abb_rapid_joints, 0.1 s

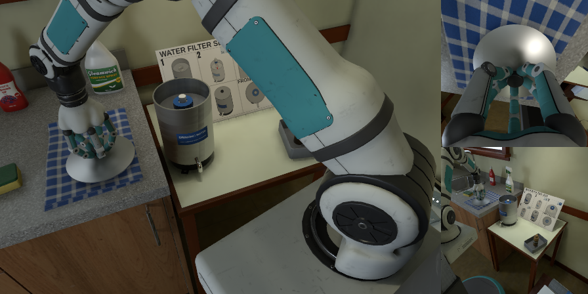R joints -25 40 87 0 53 166, 607 260 222, 0 0 -100, -77 -63 0, 24, tips 0 -19 145, 19 -6 146, 13 17 146, -13 17 146, -18 -6 146. Torso joints 714. Base. Camera -35 282 741, 62 -38 -69, -55 -84 -4
MoveAbsJ [-25.3,39.9,87.0,-0.1,53.1,166.0], vmax, fine, tool0;
g_MoveTo 24.5;
Set_thumb [0.0,-18.7,145.5];
Set_index [19.1,-5.7,145.8];
Set_middle [12.5,17.2,146.1];
Set_ring [-12.7,16.5,145.7];
Set_little [-18.4,-6.0,146.0];
Set_torso [714.5];
Set_base [0.0,0.0,0.0];

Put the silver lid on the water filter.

MoveAbsJ [-25.1,36.4,86.1,0.1,57.5,160.1], vmax, fine, tool0;
g_MoveTo 9.7;
Set_thumb [0.0,9.8,124.9];
Set_index [-19.1,6.6,112.7];
Set_middle [-12.1,-16.5,112.8];
Set_ring [11.3,-15.7,113.5];
Set_little [20.4,6.9,112.2];
Set_base [-0.1,0.0,0.0];
